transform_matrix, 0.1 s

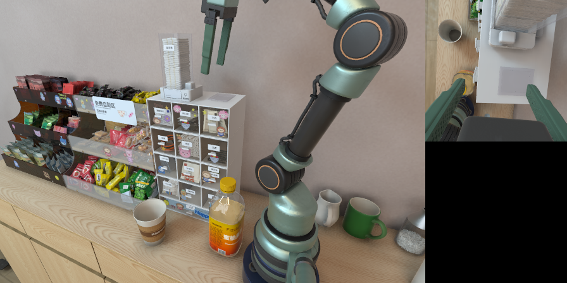R 223 -116 1337, 22 -11 -97, -1 -99 12, 80. Camera 16 375 1389, 35 -83 -43, -92 -39 0
matrix: 0.976 -0.009 0.220 0.223 0.017 -0.993 -0.115 -0.116 0.219 0.115 -0.969 1.337; gripper: 0.080

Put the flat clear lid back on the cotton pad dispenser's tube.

matrix: 0.996 -0.006 0.084 0.216 0.000 -0.998 -0.062 -0.153 0.084 0.061 -0.995 1.325
